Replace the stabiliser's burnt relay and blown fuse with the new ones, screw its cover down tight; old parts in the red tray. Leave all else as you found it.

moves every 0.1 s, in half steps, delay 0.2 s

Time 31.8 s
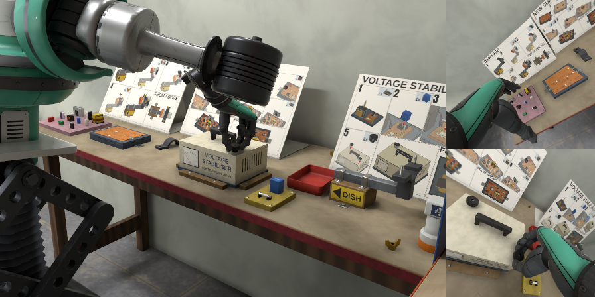C519 R510592526500600498574501567019t516529624i524563625m506564625r490541564l478539558e510529430 L365552623500600500436500423096t515512623i521394624m504394625r487393622l472396602e311560555

R500500500501410502500t501513497l501500498
R502500499501416502500r500500497l500500498
R502500499501418502500
R500500500501418502500t501513496r500500497l500500498
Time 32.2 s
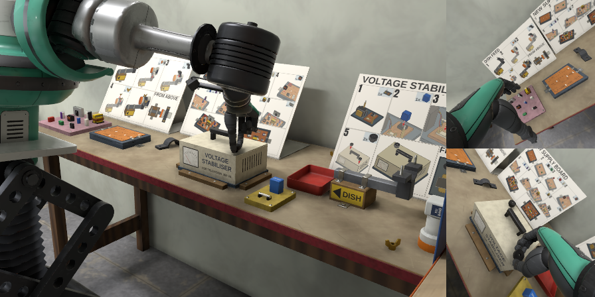C519 R510592526500600498514502599018t515530624i524563625m506564624r490541561l479540555e508523421 L365552623500600500436500423096t515512623i521394624m504394625r487393622l472396602e311560555

R500500500500416500500e513508535
R500500500500404500500
R500500500500390500500r499501498l500501498
R500500500501382502500
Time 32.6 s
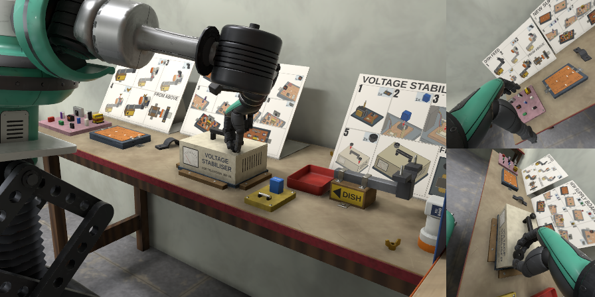C519 R510592526501600499457501590018t516530624i524563625m506564624r491540558l479540553e510524425 L365552623500600500436500423096t515512623i521394624m504394625r487393622l472396602e311560555

R498498501500380503500
R498500501498380501500e507516610
R498500501499380498500r500502499l500501499
R497498500499380498500
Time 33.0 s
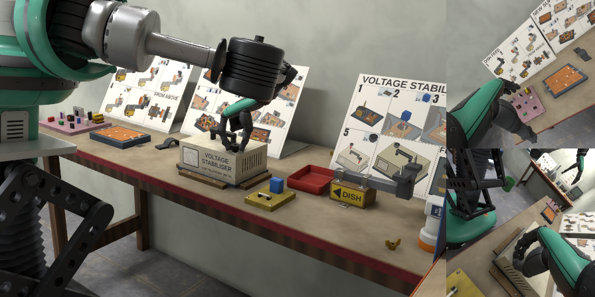C519 R510591526500600500405500531018t516530624i524563625m506564624r490541557l479541551e513530442 L365552623500600500436500423096t515512623i521394624m504394625r487393622l472396602e311560555

R497500500497386500500
R498498501496404498500e489496571
R500498500498430497500e495484548
R500498500499460498500
